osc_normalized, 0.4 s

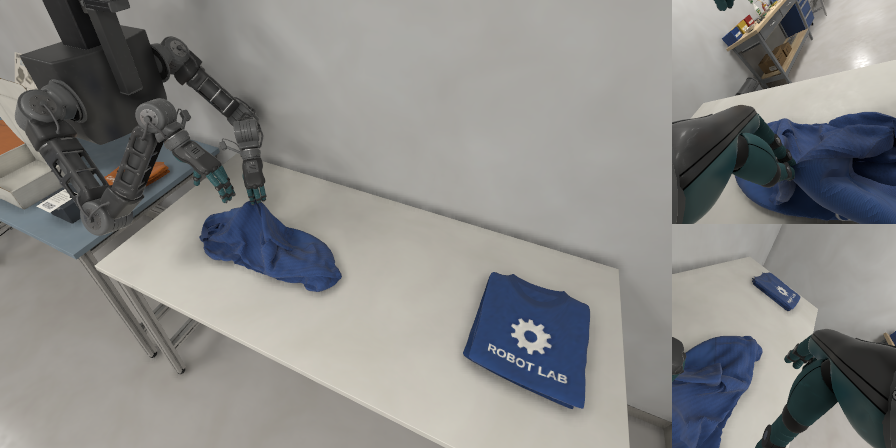R 539 -172 1124, 0 0 -100, 100 0 0, 96, tips 15 -12 123, 21 106 124, 4 106 125, -13 107 122. L 524 -6 952, 1 -2 -100, -66 75 -2, 0, tips 15 -43 125, 22 -52 126, 4 -47 124, -13 -47 122. Base. Camera 1194 -742 1745, -32 65 -69, 90 44 0

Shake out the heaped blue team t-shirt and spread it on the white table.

[0.000, 0.000, 0.000, 0.000, 0.000, 0.000, -1.00, 0.000, 0.000, 0.000, 0.000, 0.000, 0.000, 0.000, 0.000, 0.000, 0.000, 0.000, 0.000, 0.000, 0.000, 0.000, 0.000, 0.000, 0.000, 1.00, 0.000, 0.000, 0.000, 0.000, 0.000, 0.000, 0.000, 0.000, 0.000, 0.000, 0.000, 0.000, 0.000, 0.000, 0.000]
